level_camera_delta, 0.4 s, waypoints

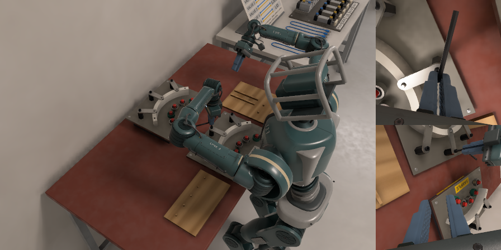R 193 1032 1311, -42 71 -57, -42 -71 -56, 24. L 68 1144 1072, 0 100 0, -30 0 95, 5. Base. Camera 1239, -2 74 68, 100 3 0

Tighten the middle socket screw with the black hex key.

L500505500500515500495 B500500500
